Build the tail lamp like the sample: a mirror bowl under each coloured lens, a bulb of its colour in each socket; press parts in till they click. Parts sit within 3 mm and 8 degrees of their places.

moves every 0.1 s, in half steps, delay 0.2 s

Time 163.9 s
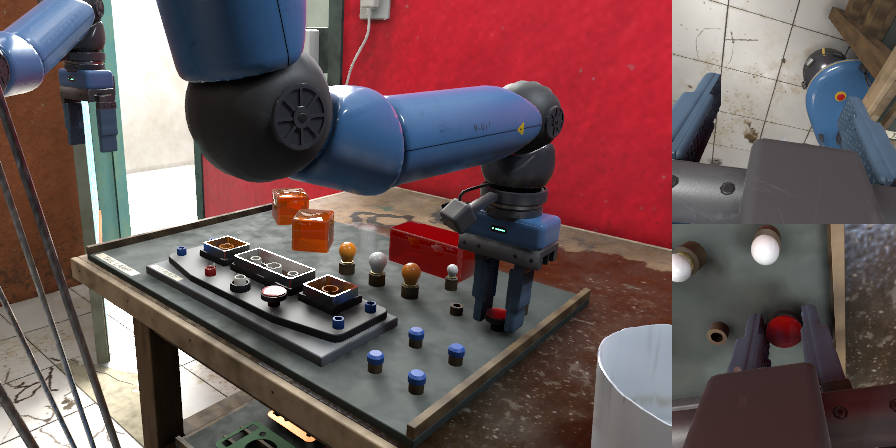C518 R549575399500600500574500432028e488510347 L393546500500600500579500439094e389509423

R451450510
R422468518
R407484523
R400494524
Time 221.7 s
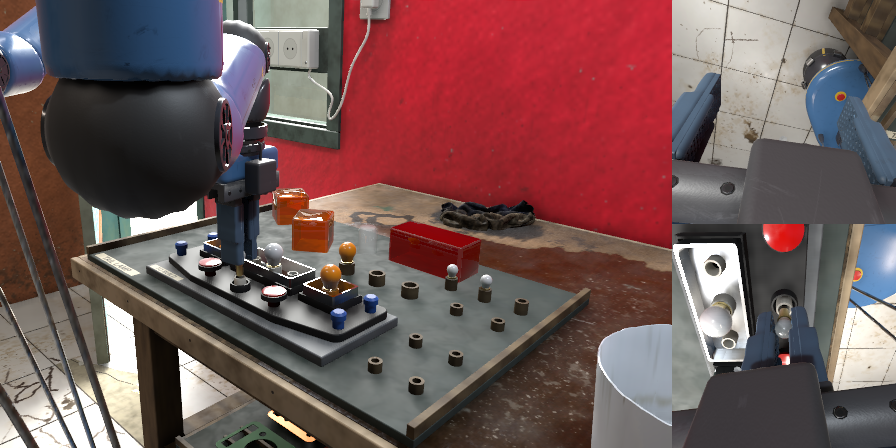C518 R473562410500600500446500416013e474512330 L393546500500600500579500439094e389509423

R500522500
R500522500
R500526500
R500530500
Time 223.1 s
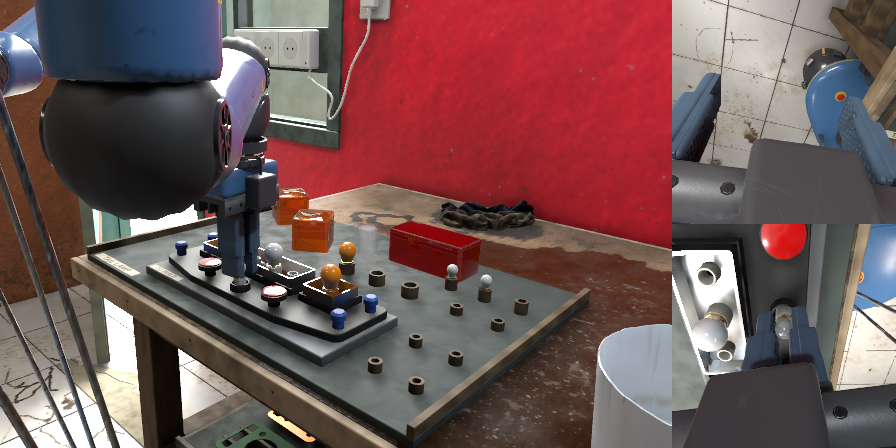C518 R473566410500600500446500416013e474512330 L393546500500600500579500439094e389509423

hold
R500496500500500500507
R500486500
R500474500
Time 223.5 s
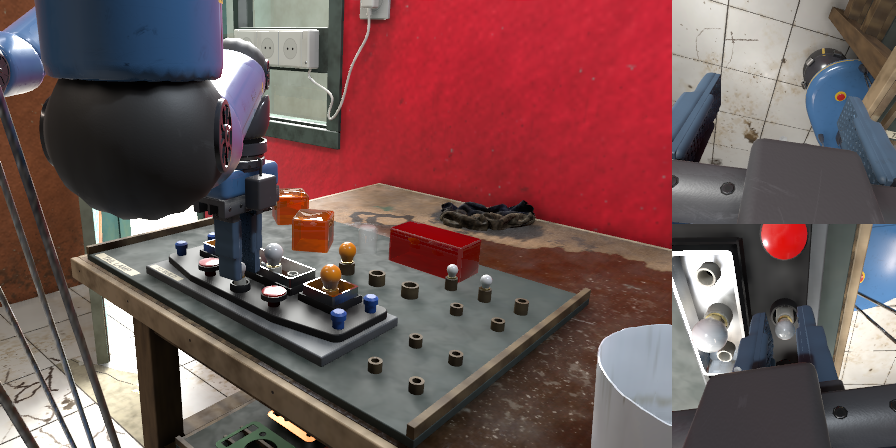C518 R473566410500600500446500416022e474512330 L393546500500600500579500439094e389509424

R500458500
R504450500
R524466503
R550486505
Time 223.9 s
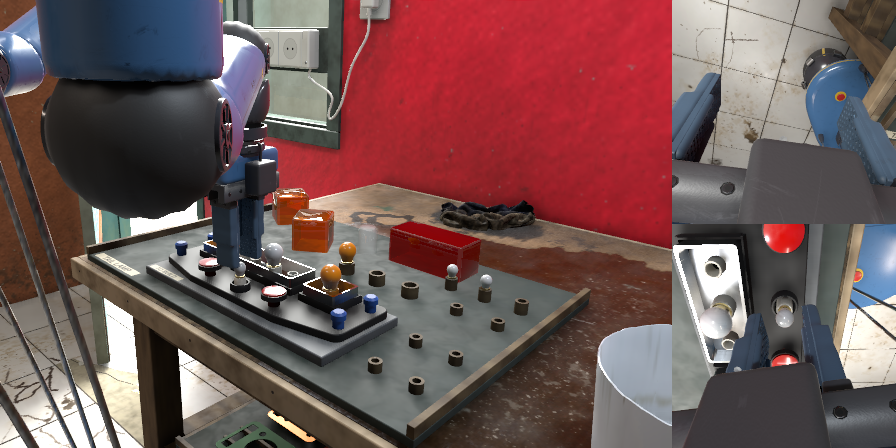C518 R473561410500600500446500416029e474512330 L393546500500600500579500439094e389509423

R574496509
R592498512
R601500511
R601500511
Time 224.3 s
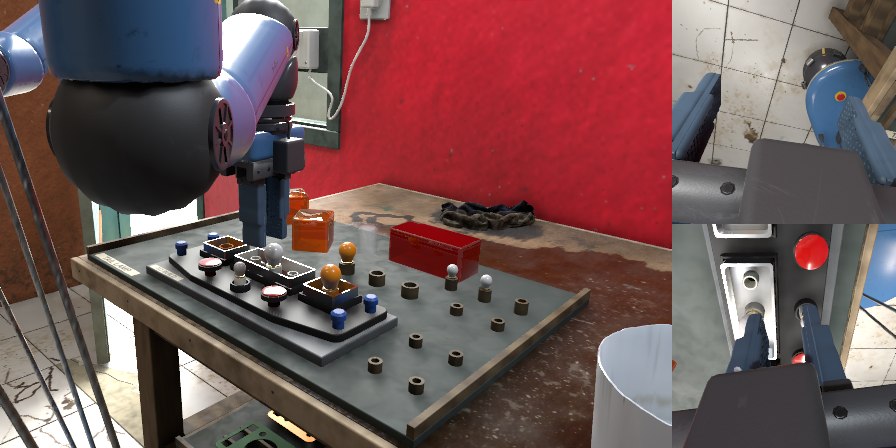C518 R483556411500600500446500416029e474512333 L393546500500600500579500439094e389509423

R601500511
R601500511
R601500511
R601500511
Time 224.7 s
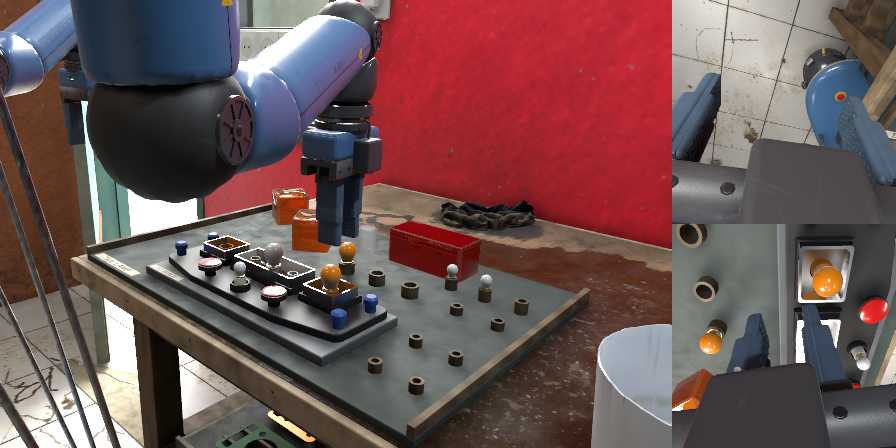C518 R505556413500600500446500416029e476512340 L393546500500600500579500439094e389509423

R601502511
R601506513
R597512511
R589518510
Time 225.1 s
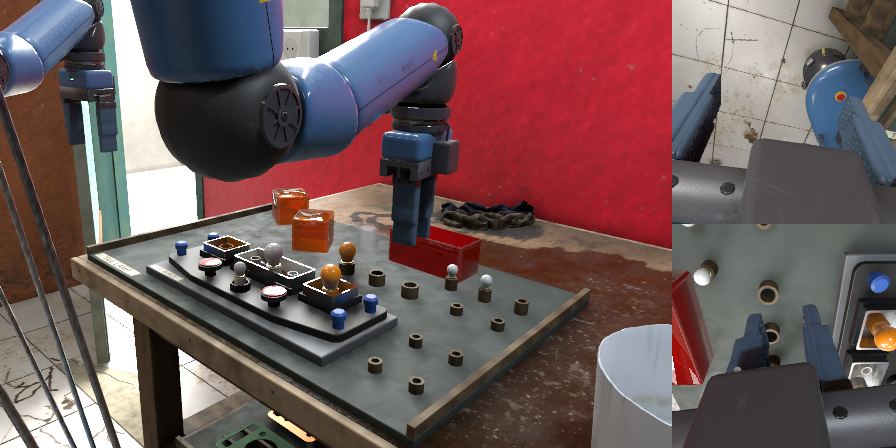C518 R528556416500600500446500416029e484510350 L393546500500600500579500439094e389509423

R571526507
R550532505
R526528504
R508520501
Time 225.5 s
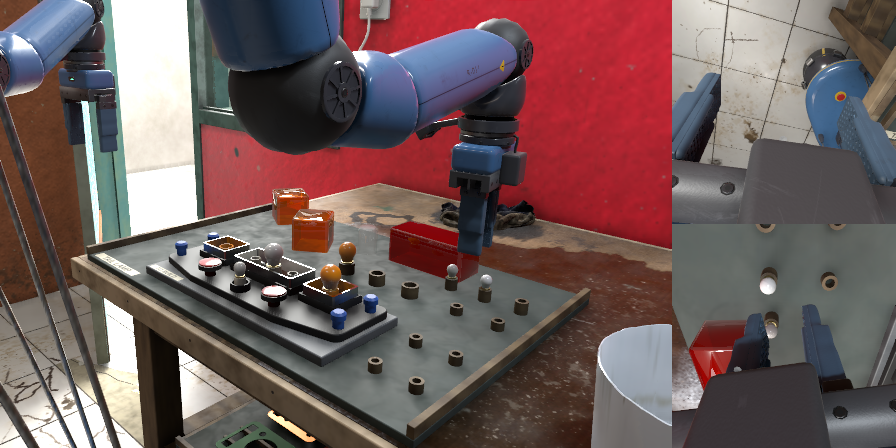C518 R547560418500600500446500416029e494507358 L393546500500600500579500439094e389509423

R500510500
hold
hold
R500500500
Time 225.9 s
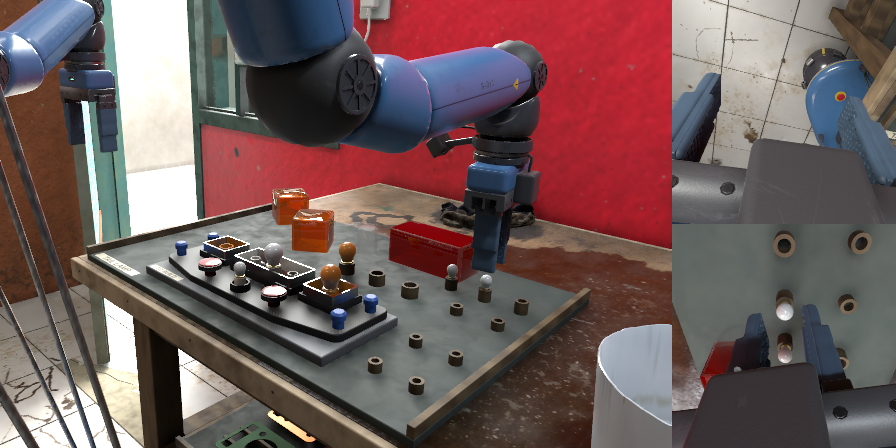C518 R550565418500600500446500416029e496506359 L393546500500600500579500439094e389509423

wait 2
R500514500
R500526500
R501528498
R501522498
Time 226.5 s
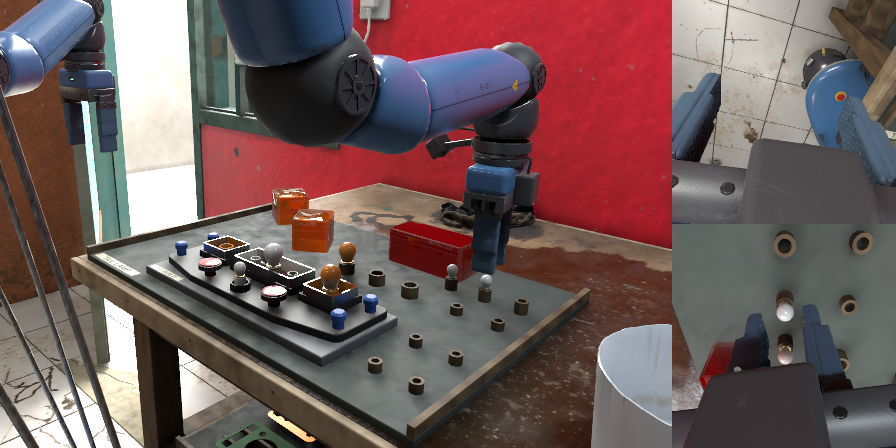C518 R550566418500600500446500416029e496506359 L393546500500600500579500439094e389509423

R500512500
hold
hold
R498500499500500500471
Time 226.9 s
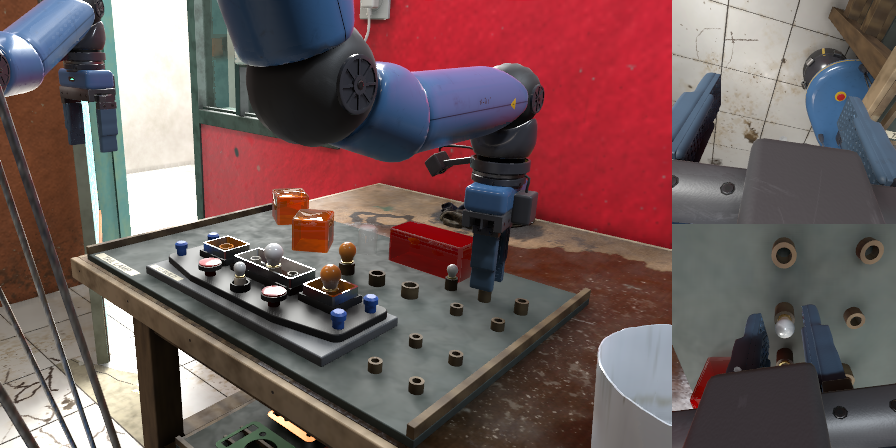C518 R551571418500600500446500416029e496506359 L393546500500600500579500439094e389509423

hold
hold
hold
hold
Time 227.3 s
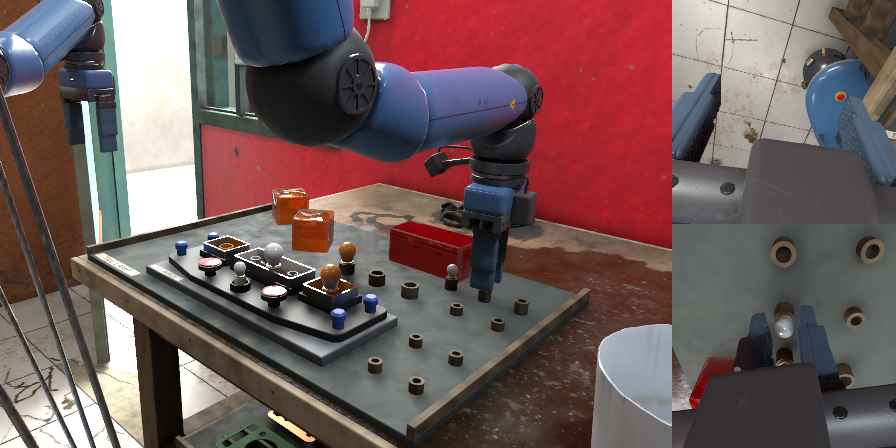C518 R550571418500600500446500416016e496506359 L393546500500600500579500439094e389509423

hold
R500496500
R500484500
R500470500
R498450499
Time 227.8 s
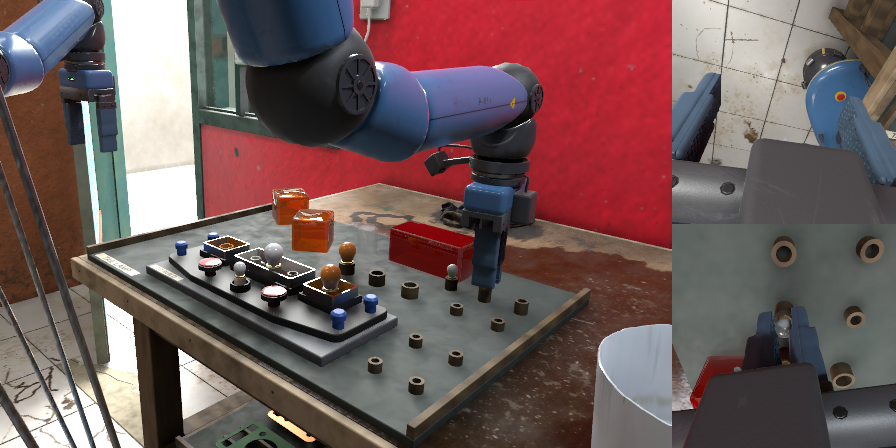C518 R550571418500600500446500416013e496506359 L393546500500600500579500439094e389509423

R492438499
R465446496499504502500
R433462494499506502500
R408478493500506500500
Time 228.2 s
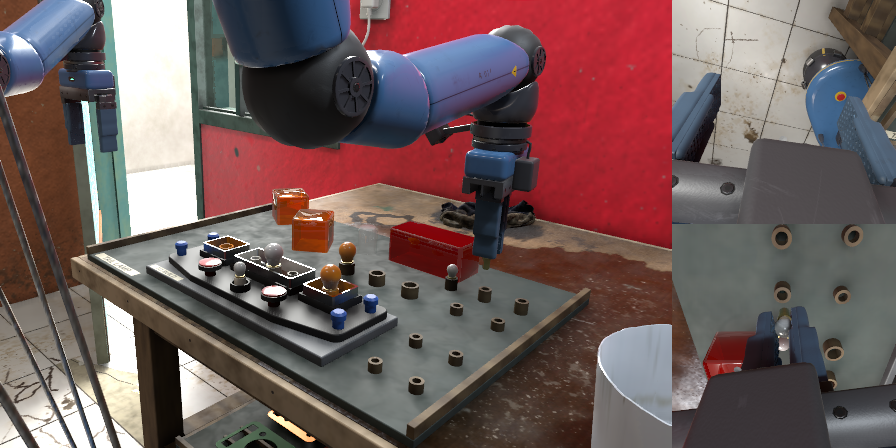C518 R549559418500600500446500416013e496506359 L393546500500600500579500439094e389509423

R395492492500508500500
R393498491499510502500
R393500491499510502500
R393502491500508500500
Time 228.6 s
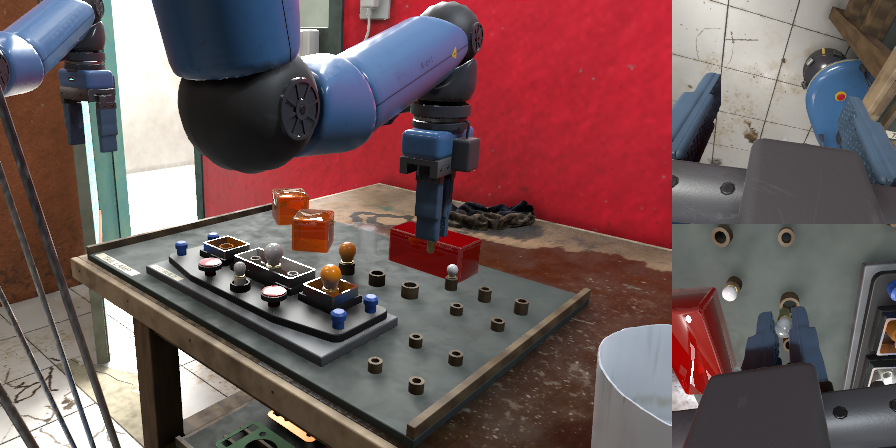C518 R528555416501600500441500419013e486510352 L393546500500600500579500439094e389509423

R393502491499508502500
R395502492499508502500
R400502492501508503500
R418512495501508503500
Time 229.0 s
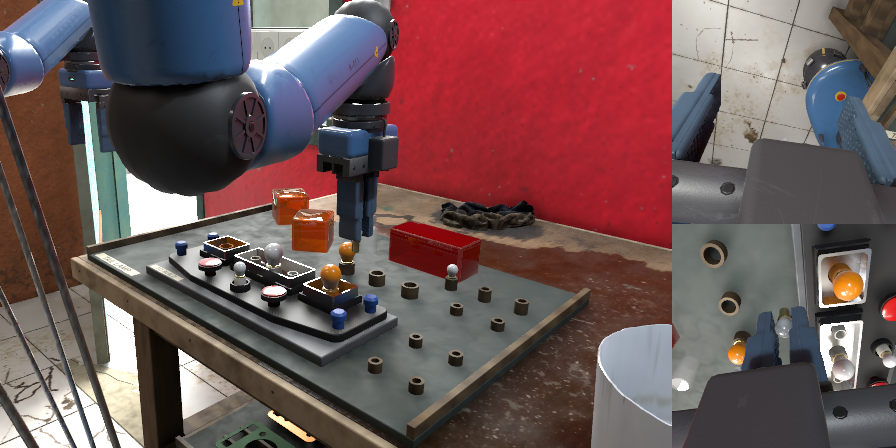C518 R508555415501600500437500423013e477512343 L393546500500600500579500439094e389509423

R443524496
R468526498500502500500
R489522500
R500514500
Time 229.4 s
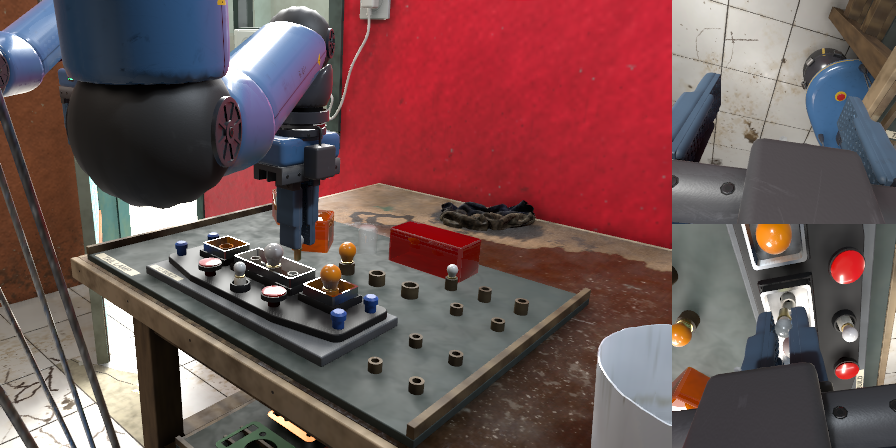C518 R489559413500600500433500426013e474512336 L393546500500600500579500439094e389509423

hold
hold
hold
R498502499
R498506499
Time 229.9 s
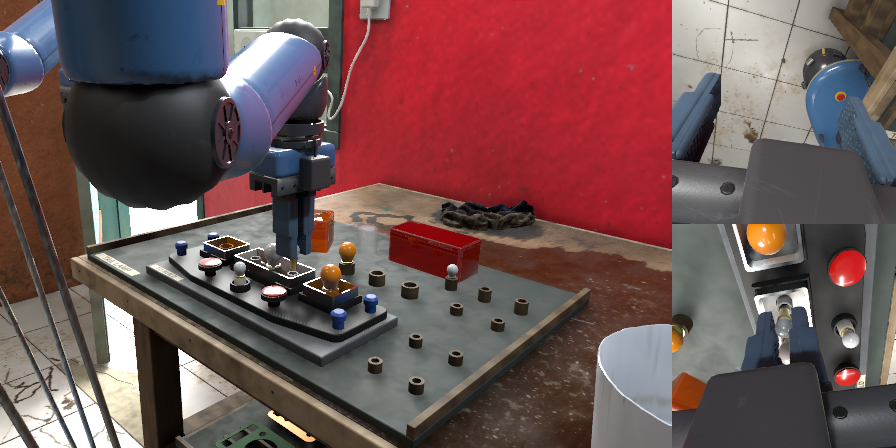C518 R489561413500600500433500426013e474512335 L393546500500600500579500439094e389509423

R498510499
R500514500
R500516500
R500520500
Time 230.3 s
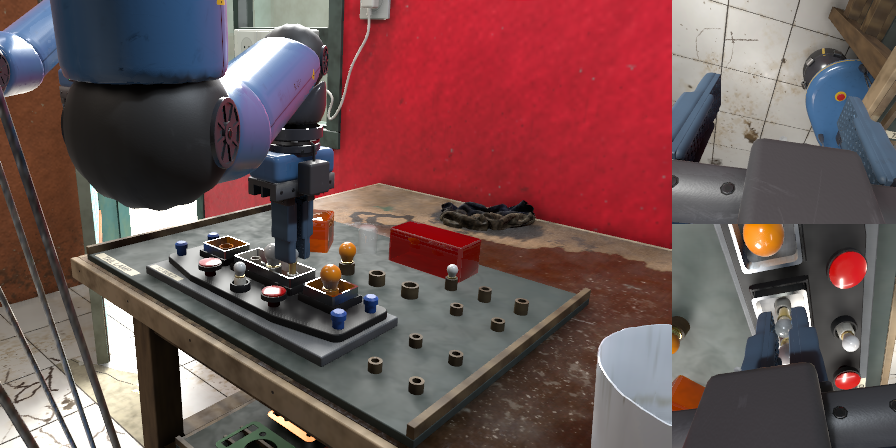C518 R489562413500600500433500426013e474512335 L393546500500600500579500439094e389509423

R500522500
R500522500
R498524499
R498528499
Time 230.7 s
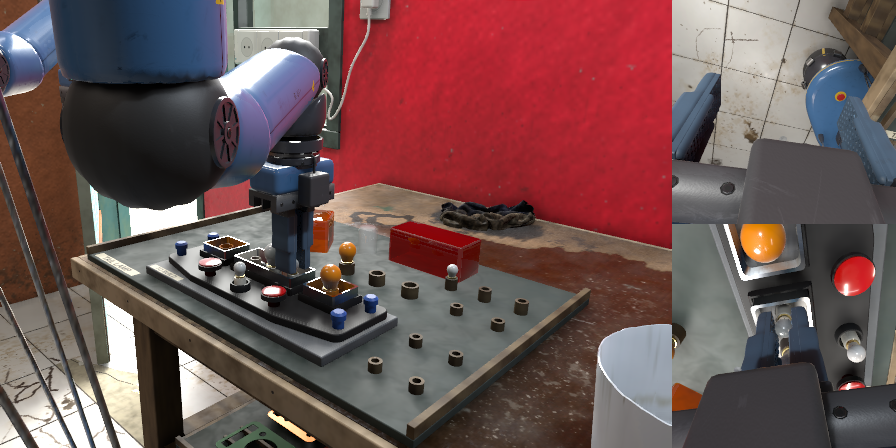C518 R489566413500600500433500426013e474512335 L393546500500600500579500439094e389509423

R498530499
hold
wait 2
R499520497
R499512497499500502510
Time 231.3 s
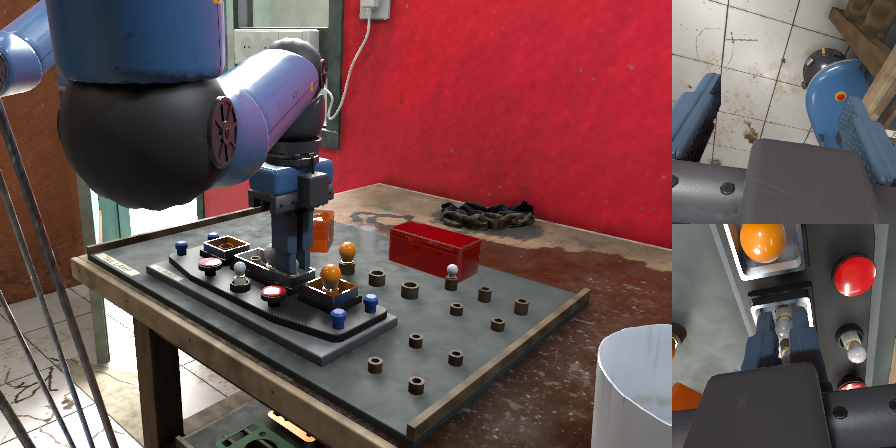C518 R489566413501600501432501426013e474512335 L393546500500600500579500439094e389509423

R498506499499500502505
R498502499499500502509
hold
hold
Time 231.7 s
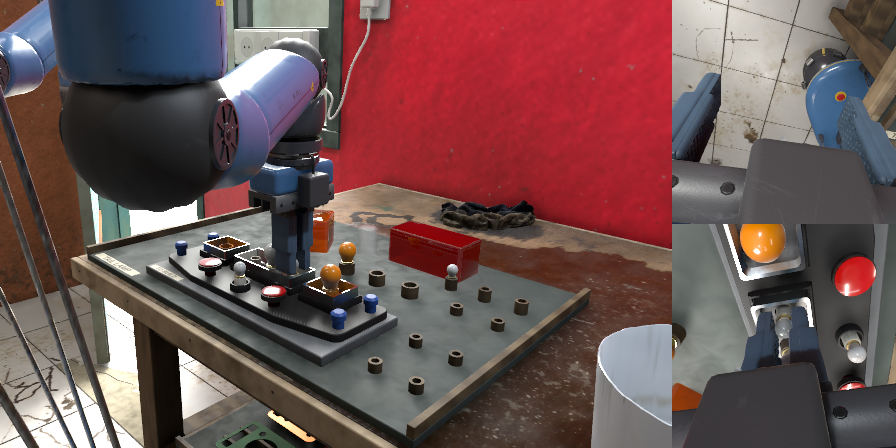C518 R489566413501600500432501426013e474512335 L393546500500600500579500439094e389509423

hold
R502496501
R502484501
R500470500500500500506
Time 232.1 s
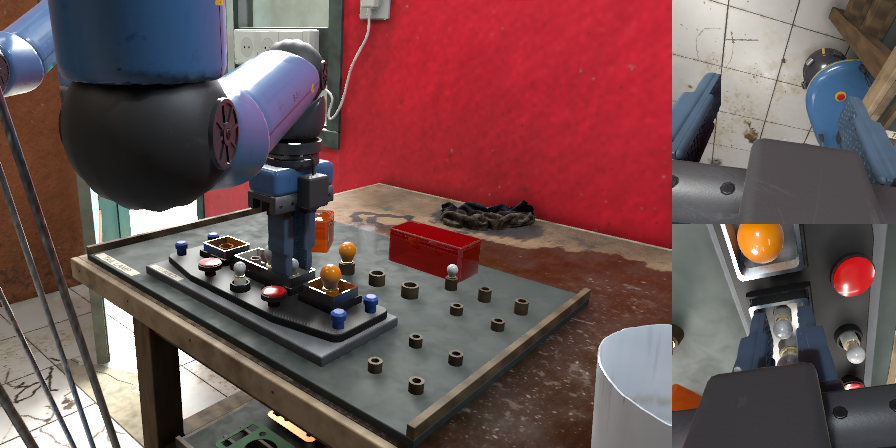C518 R489566413500600500432500426022e474512335 L393546500500600500579500439094e389509423

R500456500
R506452500500502500500
R532468506500512500500
R560488516498524499500
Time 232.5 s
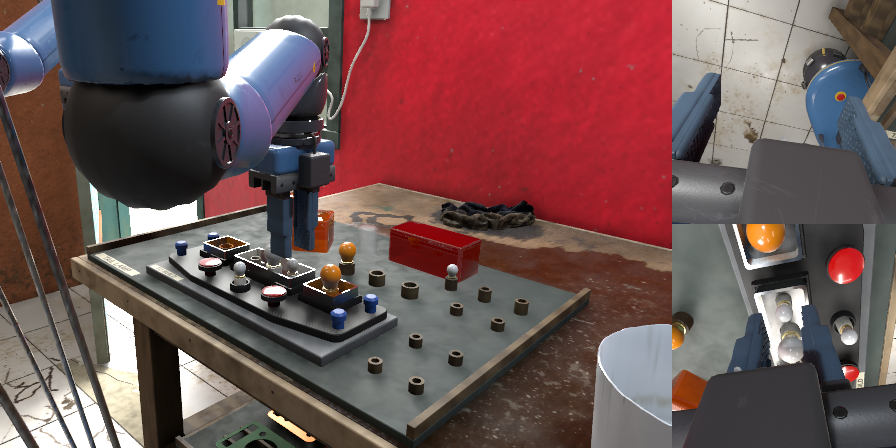C518 R489559413500600500432500426028e474512335 L393546500500600500579500439094e389509423

R582498522498532499500
R594500523500536500500
R599500523500536500500
R599500523500536500500
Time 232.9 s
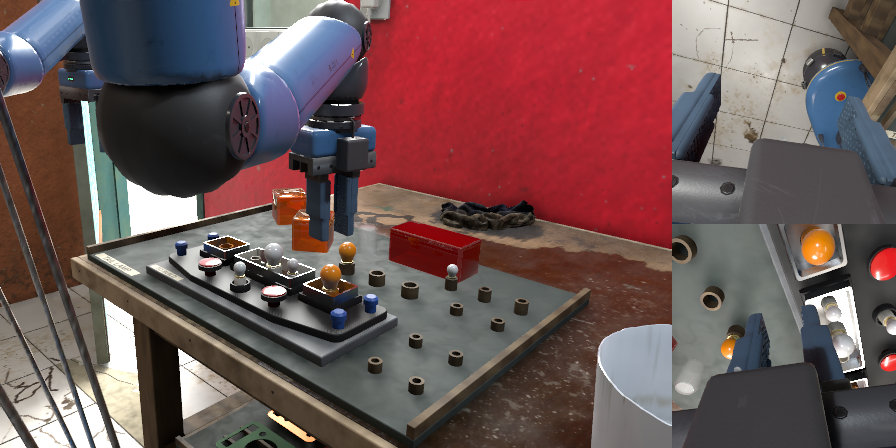C518 R503556417500600500419500441028e476512342 L393546500500600500579500439094e389509423

R598500525500538500500
R598500525501538498500
R592502524501536498500
R582508520501532498500
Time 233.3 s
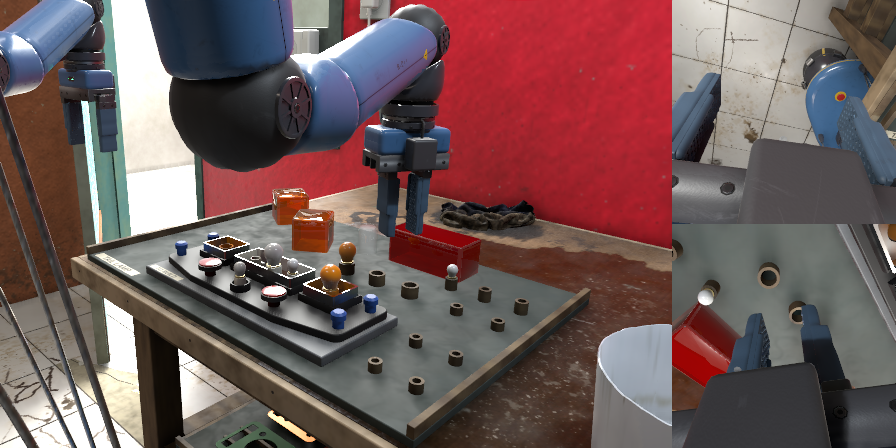C518 R525556422499600500406499466028e484510353 L393546500500600500579500439094e389509423

R557526514501522498500
R531542508501512498500
R512538503
R503524499
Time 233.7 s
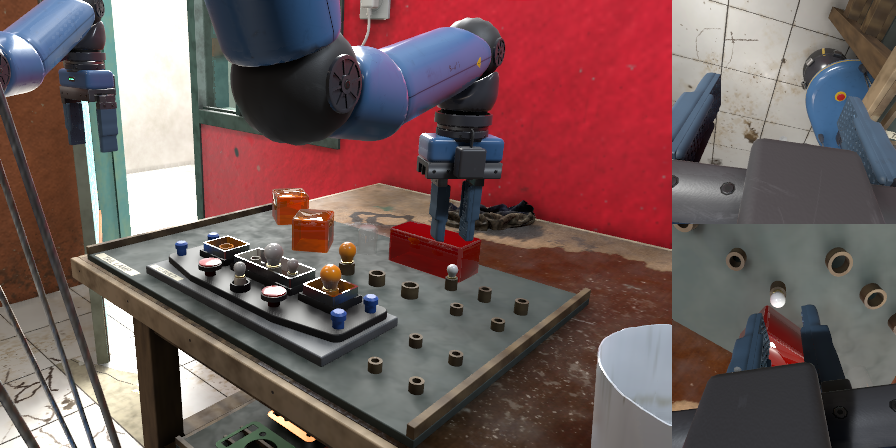C518 R540560426499600500401499486028e493506362 L393546500500600500579500439094e389509423

R498512499
R498504499
hold
hold
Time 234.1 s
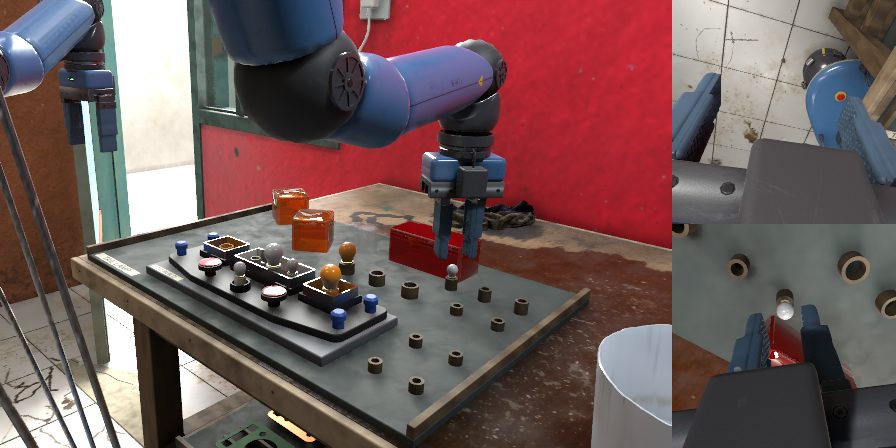C518 R541565427500600500401500487028e494506362 L393546500500600500579500439094e389509423

hold
R500514500
R500528500
R498528499
R498522499
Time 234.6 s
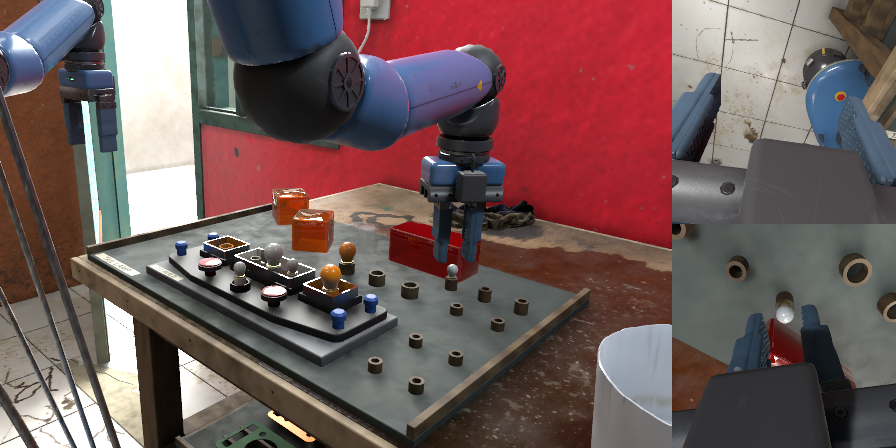C518 R541567426500600500401500487028e494506362 L393546500500600500579500439094e389509423

R500514500
R500504500
hold
R500498500500500500472
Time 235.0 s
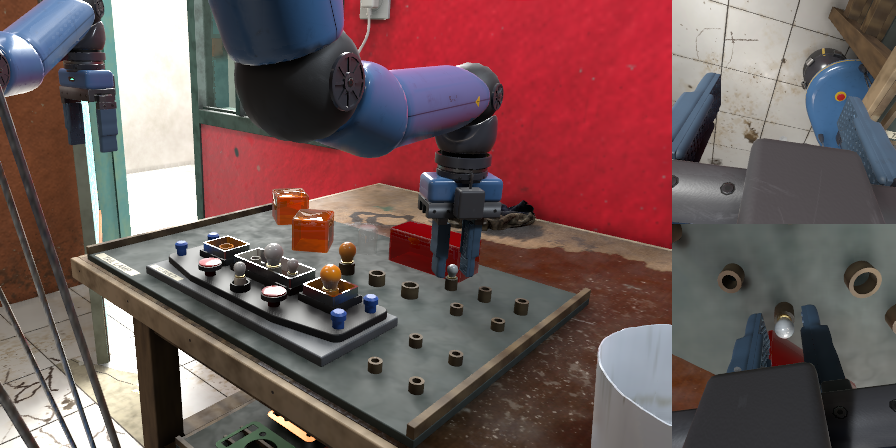C518 R541571427500600500401500487028e494506362 L393546500500600500579500439094e389509423

R500500500
hold
hold
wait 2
R500496500
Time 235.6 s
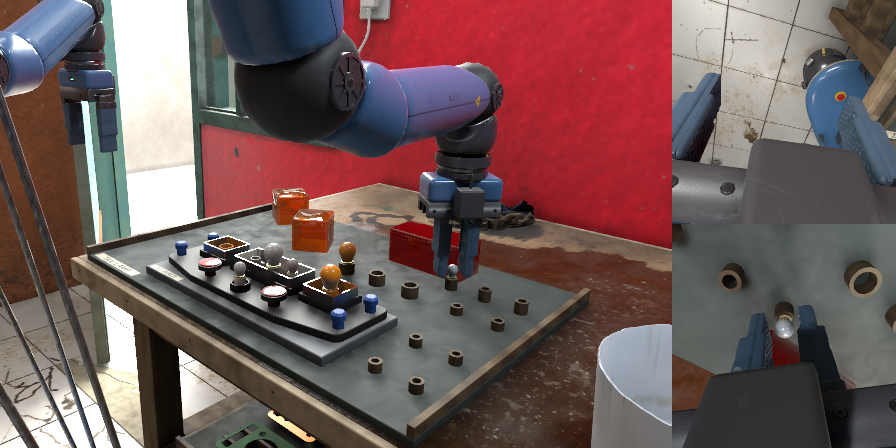C518 R541571427500600500401500487016e494506362 L393546500500600500579500439094e389509423

R500486500
R500472500
R500452500
R496438498
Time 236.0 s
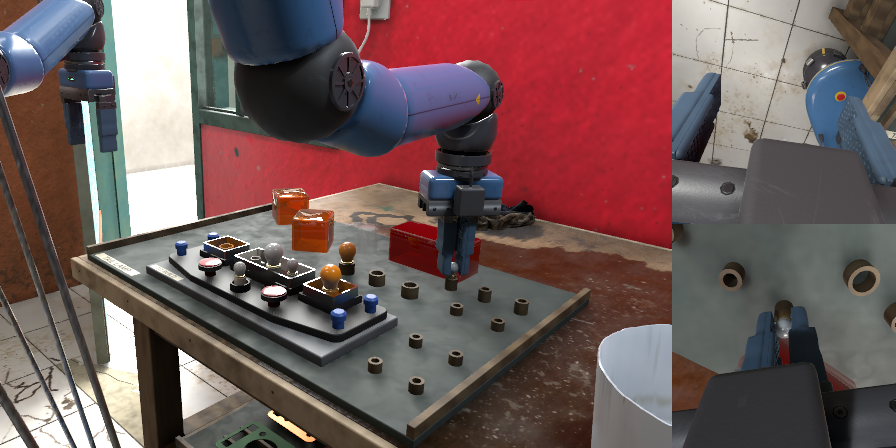C518 R541571426500600500401500487013e494506362 L393546500500600500579500439094e389509423

R478442500497494501500
R455456499497486501500
R427474499500478500500
R406488498500472500500
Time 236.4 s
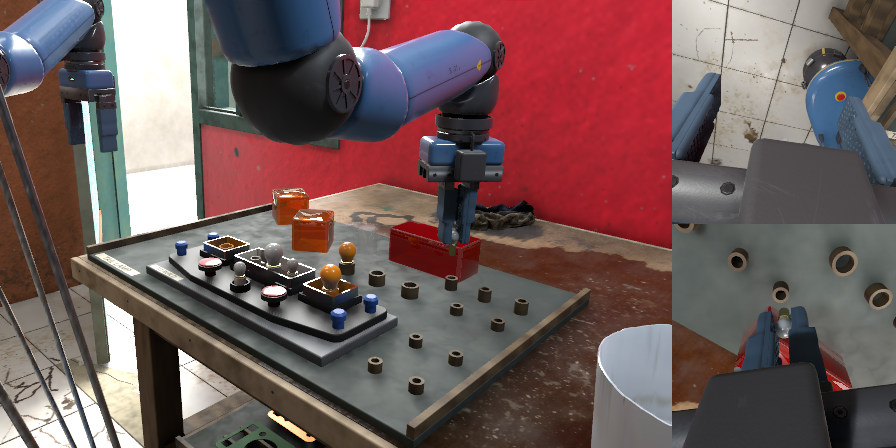C518 R539558426500600500401500485012e493506362 L393546500500600500579500439094e389509423

R399496498500468500500
R399498498499468502500
R398500497499470502500
R397502499499470502500
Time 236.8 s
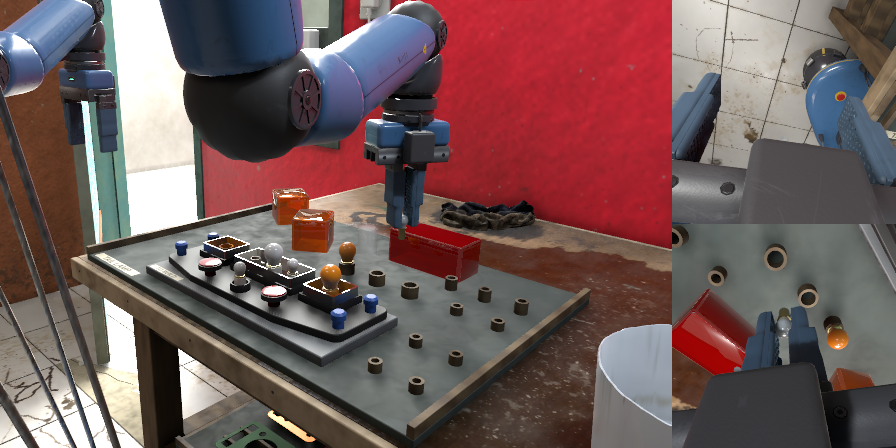C518 R521555426501600500406501465012e484509356 L393546500500600500579500439094e389509423

R399502500499468502500
R399500498501468503500
R401500499502470501500
R408504499500472500500
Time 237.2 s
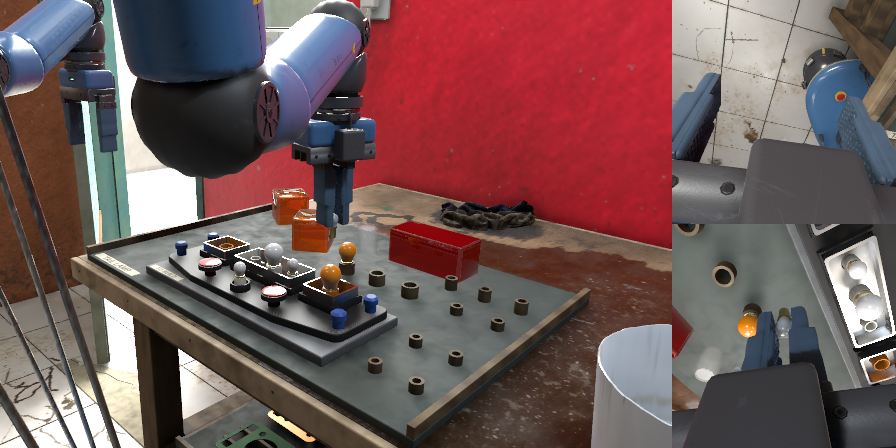C518 R498555426501600499417500444012e478511350 L393546500500600500579500439094e389509423

R429516499499478502500
R453528498499486502500
R478528500
R493522501
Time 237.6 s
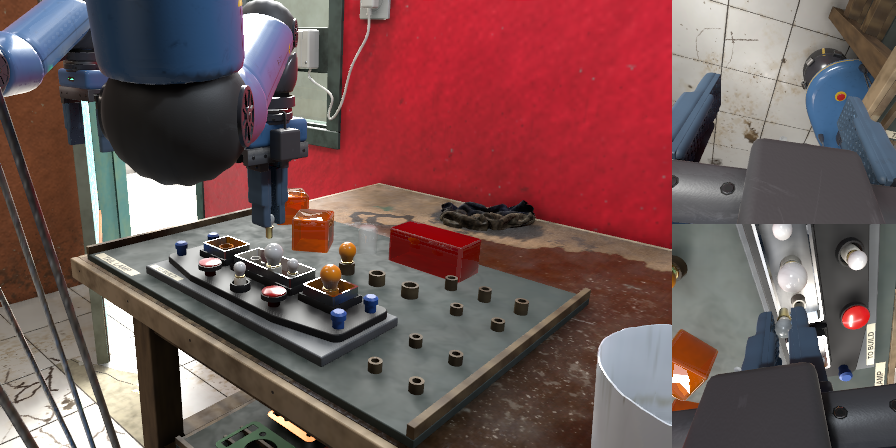C518 R478556426501600500430500428012e474511347 L393546500500600500579500439094e389509423

R500512500
hold
hold
hold
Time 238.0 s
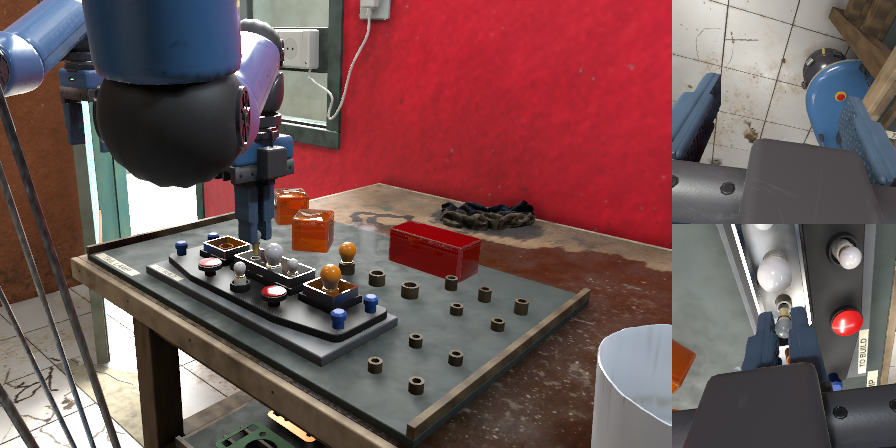C518 R476561426500600500432500427012e474511346 L393546500500600500579500439094e389509423

R499502502
R499506502
R499510502
R499514502
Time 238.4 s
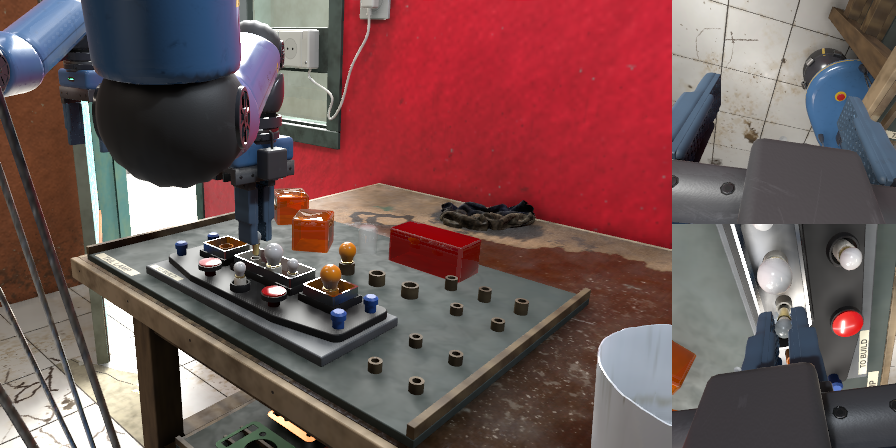C518 R476561426500600500432500427012e474511346 L393546500500600500579500439094e389509423

R500516500
R500520500
R500522500
R500522500
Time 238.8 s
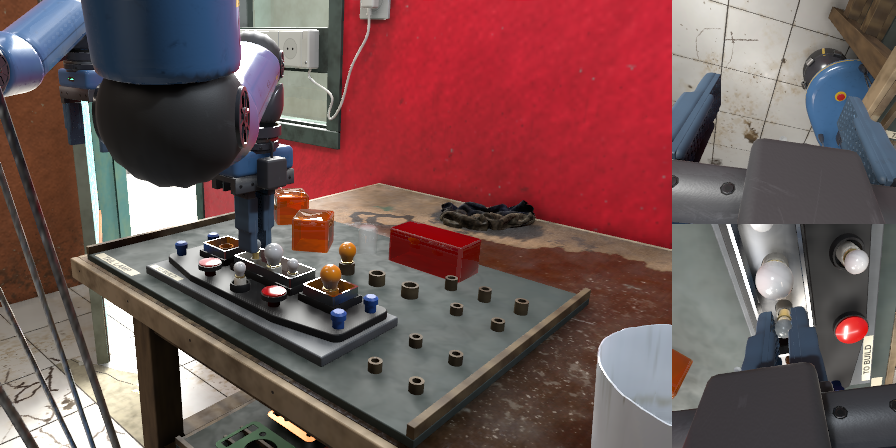C518 R475565426500600500432500427012e474511346 L393546500500600500579500439094e389509423

R500526500
R500528500
R500528500499498502500
hold
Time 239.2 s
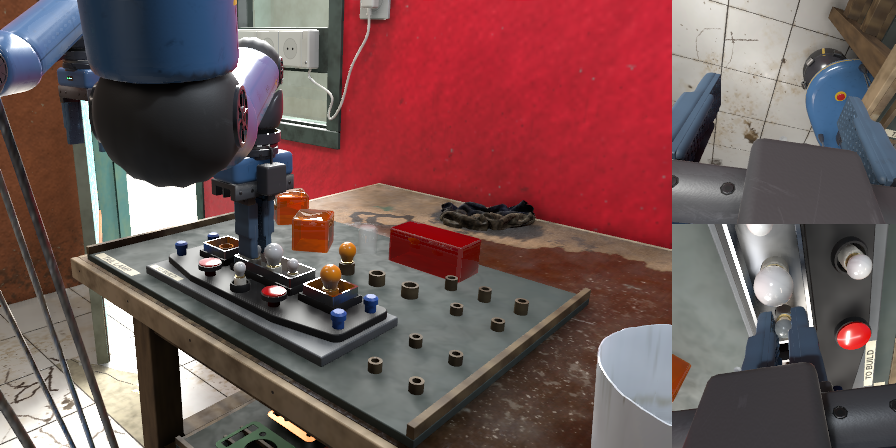C518 R475566426501600500432501427012e474511346 L393546500500600500579500439094e389509423

hold
hold
R500520500
R500512500499500502510
R499506502499500502506
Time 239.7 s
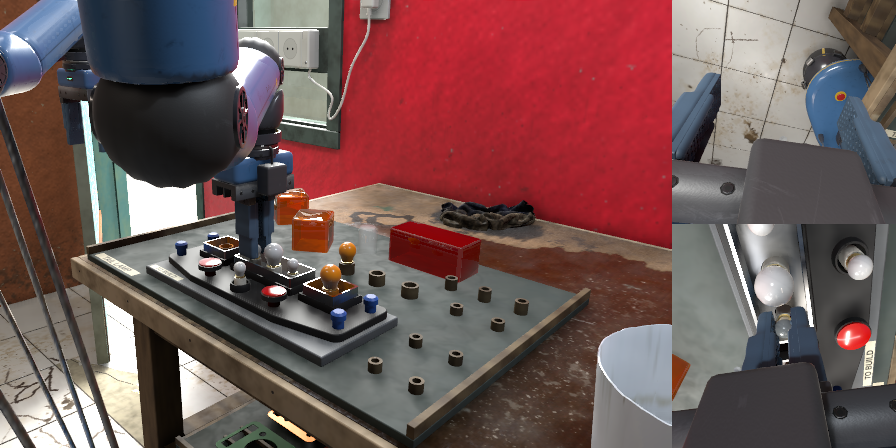C518 R475566426500600500432500426012e474511346 L393546500500600500579500439094e389509423

R499504502500500500510
R499502502
hold
hold
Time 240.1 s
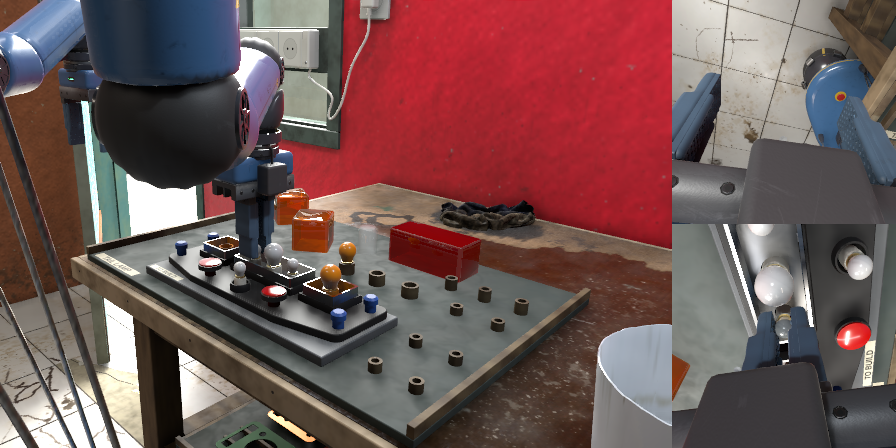C518 R475566426500600500432500426012e474512346 L393546500500600500579500439094e389509423

hold
hold
hold
hold
R501498498
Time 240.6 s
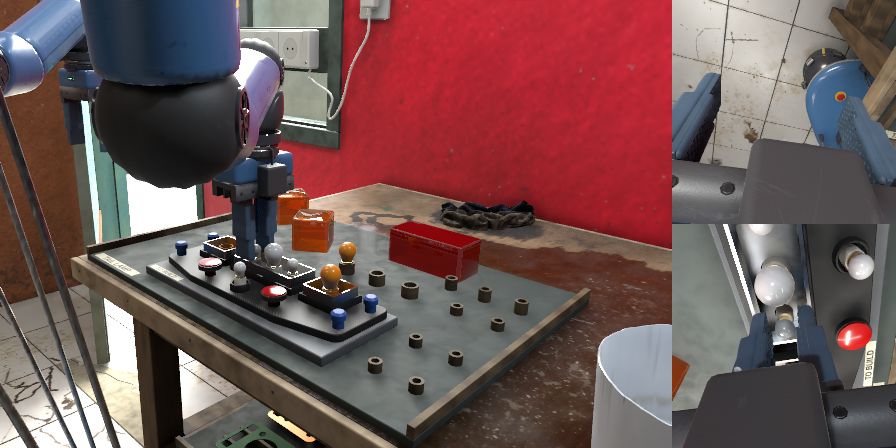C518 R475566426500600500432500426022e474511346 L393546500500600500579500439094e389509423

R501488498
R498474499500500500517
R499458502
R504450502
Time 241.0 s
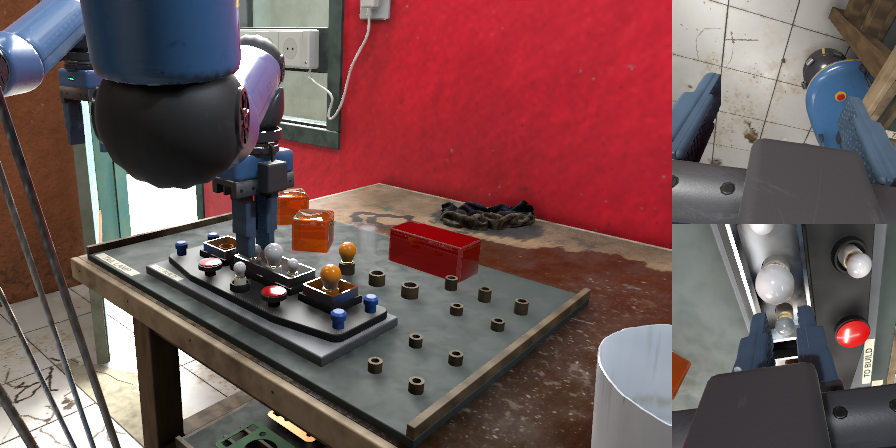C518 R475564426500600500432500426022e474511346 L393546500500600500579500439094e389509423

R522464509500496500500
R544484518500492500500
R567496527498490499500
R585502535498486499500
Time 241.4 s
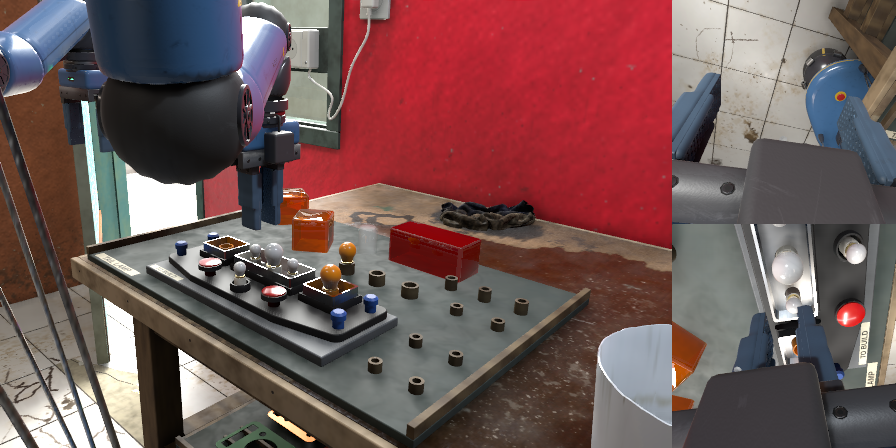C518 R479556427500600500434500425022e474511348 L393546500500600500579500439094e389509423

R589506536500486500500
R583510534500486500500
R569518526500488500500
R551522518501492498500
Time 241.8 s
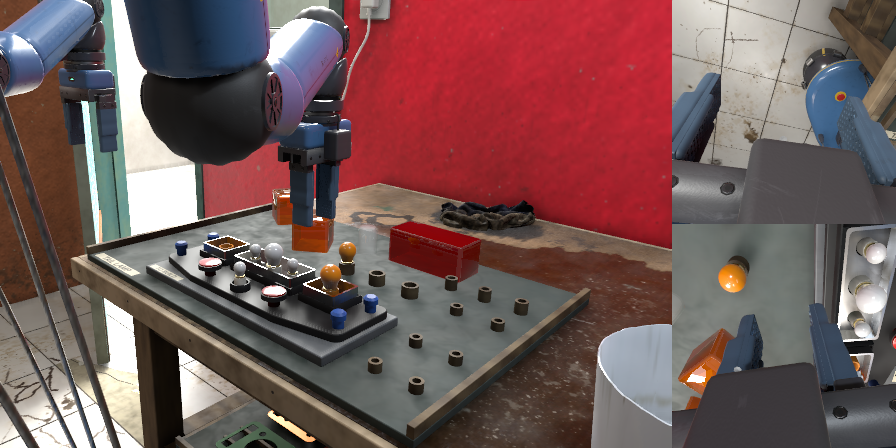C518 R494556434500600500441500420039e478509356 L393546500500600500579500439094e389509423

R526522511501496498500
R509518504
R502510501
hold
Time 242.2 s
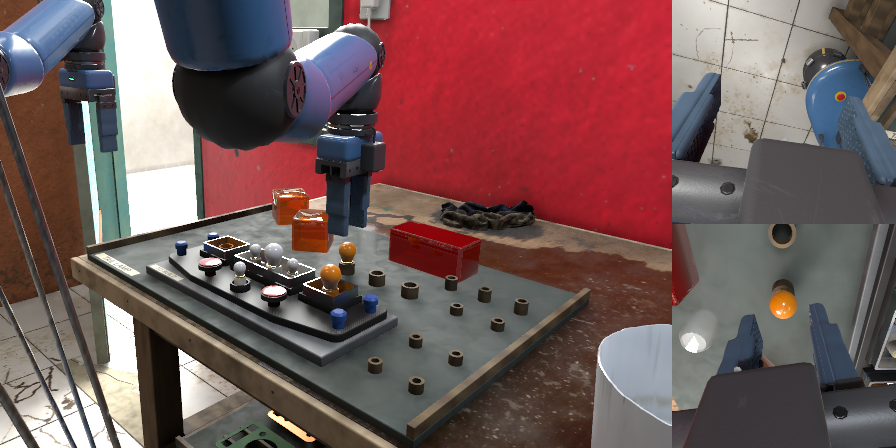C518 R506561438500600500446499416039e482507362 L393546500500600500579500439094e389509423

hold
hold
R501510498
R499520497
R499530497
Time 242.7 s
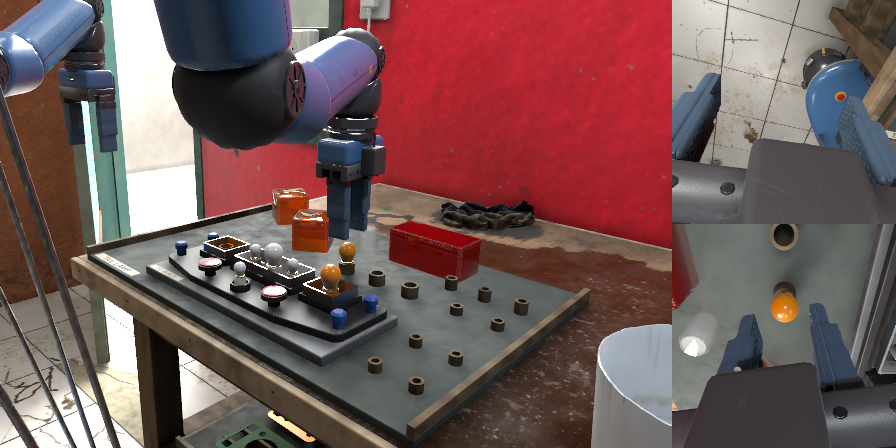C518 R506562438500600500446500416039e482507362 L393546500500600500579500439094e389509423

R501534498
R500528500
R500516500
R500506500
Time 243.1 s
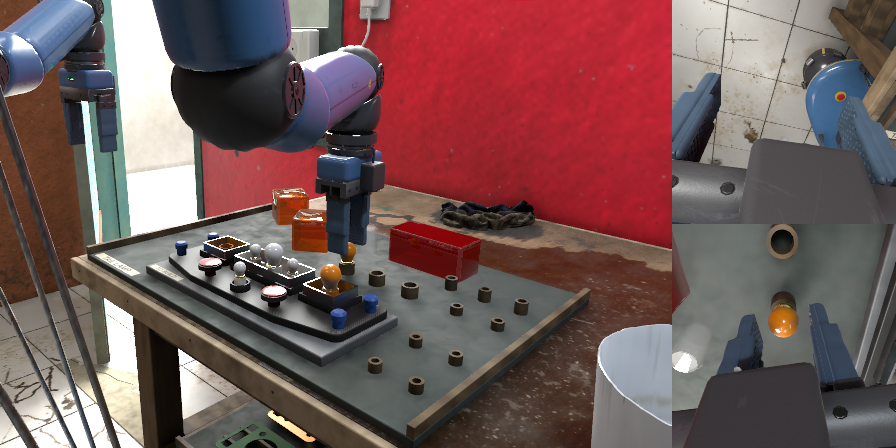C518 R506567438500600500446500416039e482508362 L393546500500600500579500439094e389509423

R500502500
hold
R500500500500500500461
hold
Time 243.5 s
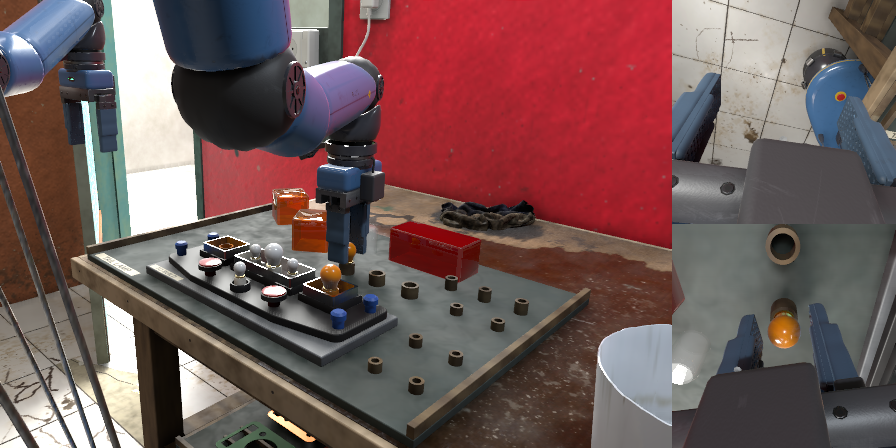C518 R506571438500600500446500416039e482508362 L393546500500600500579500439094e389509423

R500498500
hold
hold
hold
R500498500
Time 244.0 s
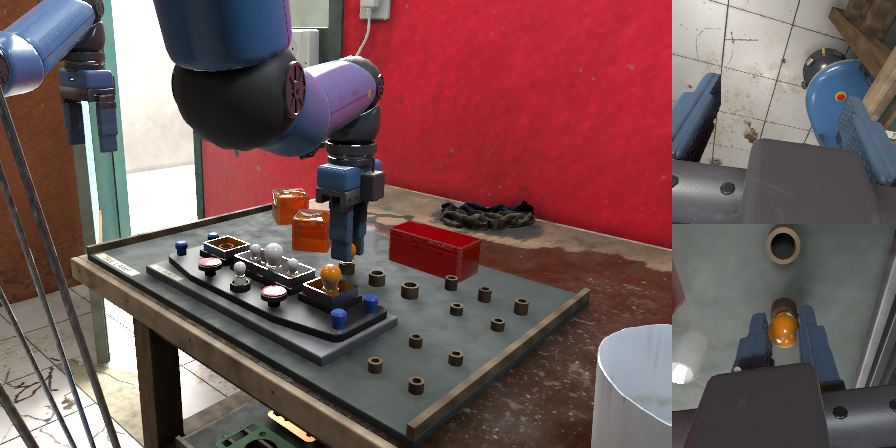C518 R506571438500600500446500416023e482508362 L393546500500600500579500439094e389509423

R500488500
R500474500
R499454497
R496440498
R477448499
